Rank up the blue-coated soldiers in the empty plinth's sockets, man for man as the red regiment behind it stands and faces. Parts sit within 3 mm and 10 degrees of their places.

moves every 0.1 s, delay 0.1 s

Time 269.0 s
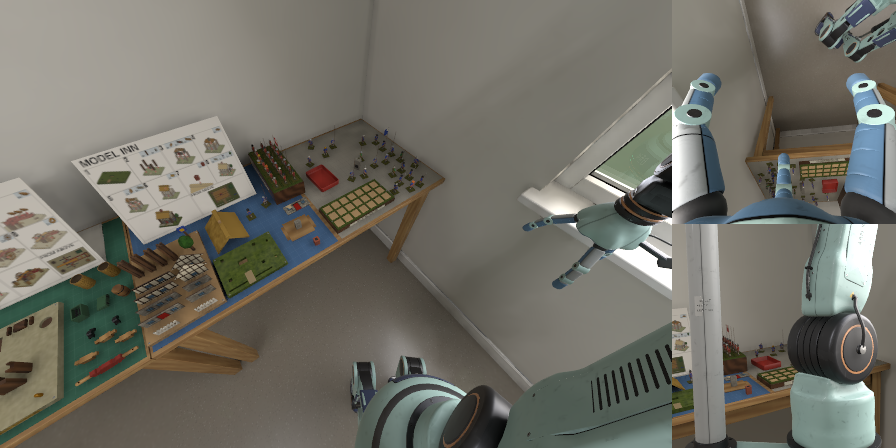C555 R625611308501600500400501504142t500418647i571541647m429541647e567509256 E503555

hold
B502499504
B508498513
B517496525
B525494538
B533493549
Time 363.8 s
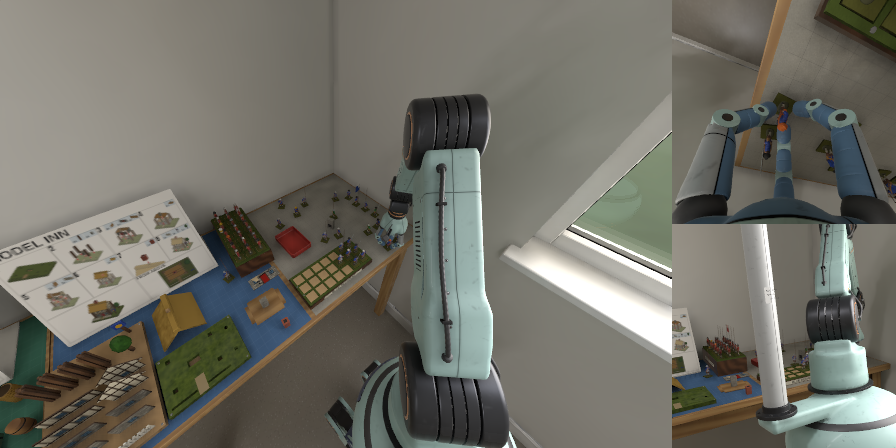C546 R548665385500600500447500585023t500482647i517510646m483510647e537536330 E459546

Rt500506500i496498500m505497500
Rt500506500i496498500m505497500
Rt500506500i496498500m505497500
Ri496497500m503498500
Rt500500499i496497500m500500499
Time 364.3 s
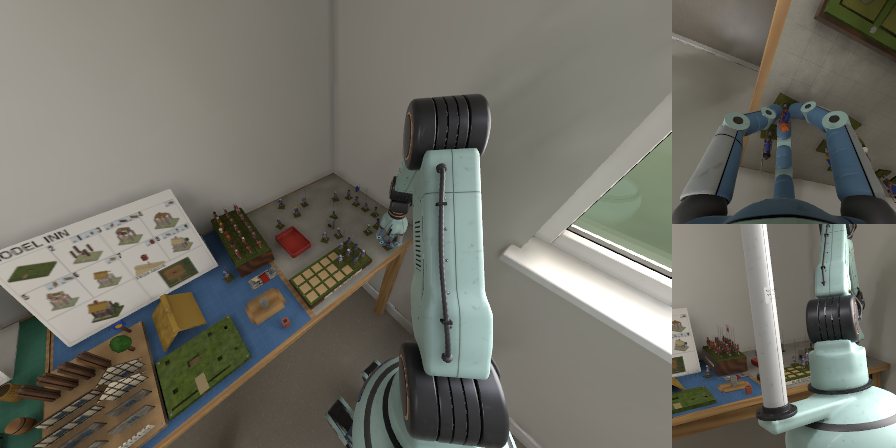C546 R548665385500600500447500585010t500490648i513508647m488507648e537536330 E459546

Rt500505497i496498498m506497497
Rt500508495i493496495m510494494
Rt500507497i495497496m508495496
R500498500
R500495500m506494497
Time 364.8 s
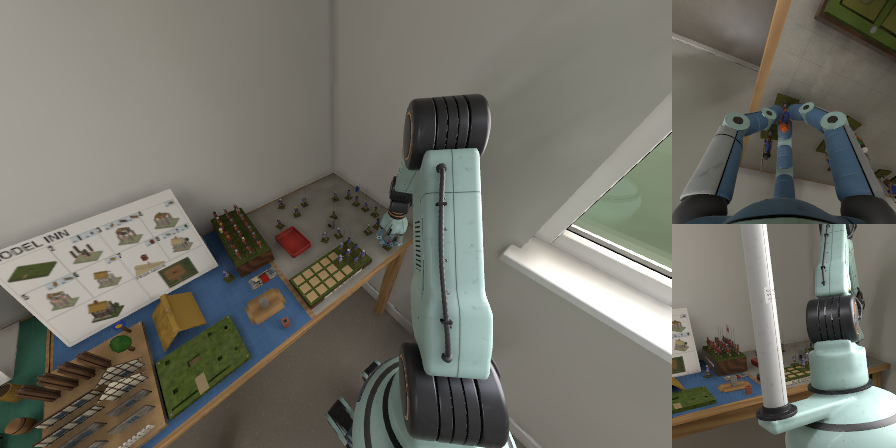C546 R548665385500600500447500585007t500490647i511507646m490507647e537536330 E459546

R500492500
R500491500
R500494500m506493496
Rt500507497
Ri495497497
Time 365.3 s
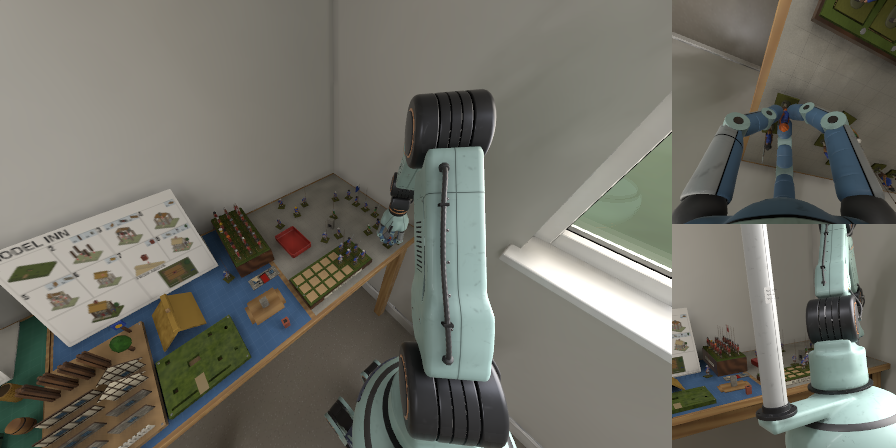C546 R548662385500600500447500585007t500490647i511507646m490507647e537534328 E459546

R500500500
R500499500
R500492500i495496497m506492495
R499484500
R495470497500500499500
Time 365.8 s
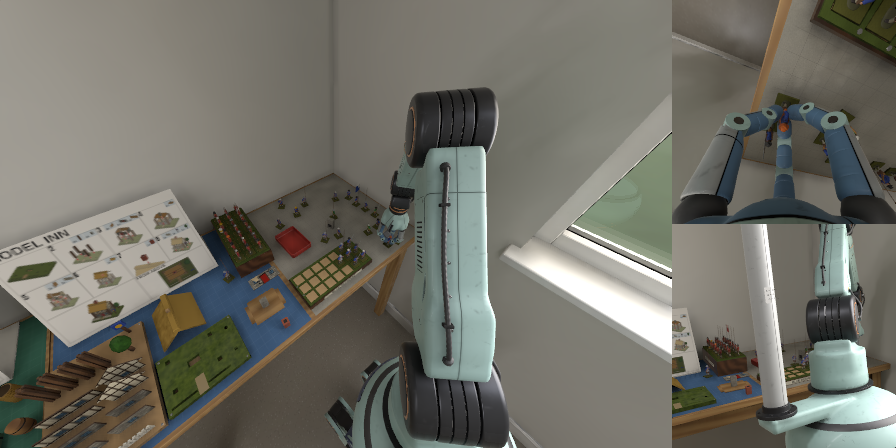C546 R548659385500600500447500585007t500490647i511507646m490506647e536534328 E459546

R489458492t500508496m507493496
R477452484500501498500i494496497
R465454477500501497500
R456466471500502496500
R451479467499503496500
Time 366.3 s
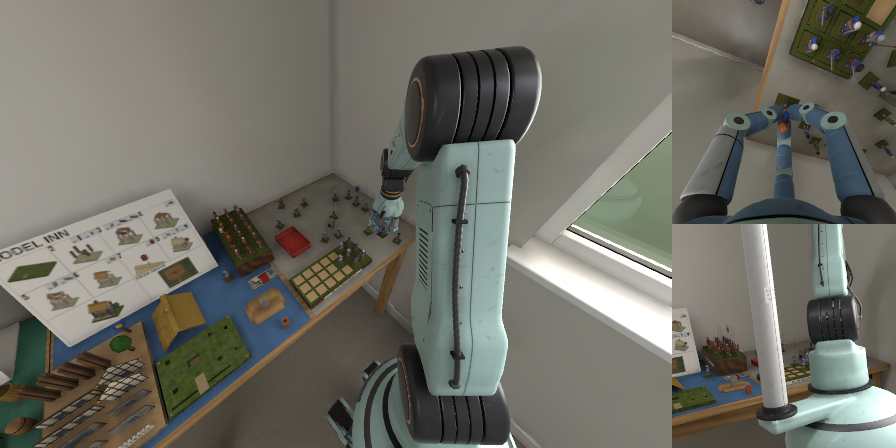C546 R536637377504600501448501585007t500491647i510507646m490506647e531521311 E459546

R450491466499502497500
R451499467499502497500
R457509471499502497500
R465517476499502498500
R478528485500501499500
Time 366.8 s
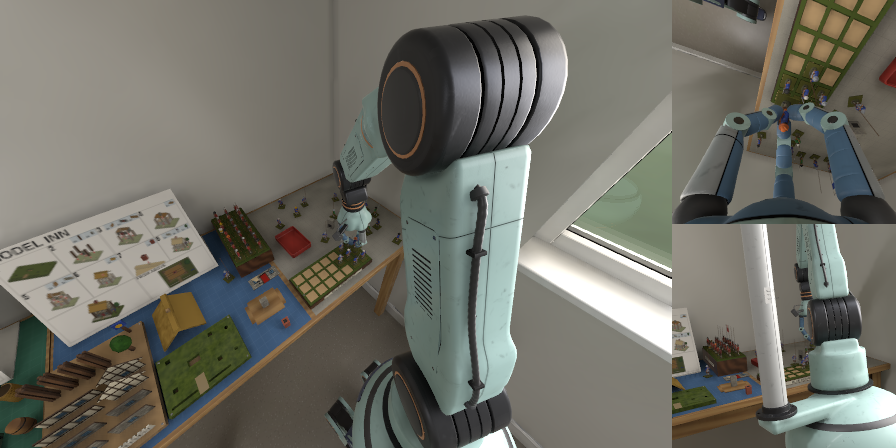C546 R511636360511599501452505588007t500491647i510507646m490506647e522515297 E459546

R490536493
R497537498
R499534499
R500524499i495495497m507492495
R500514500500500500500
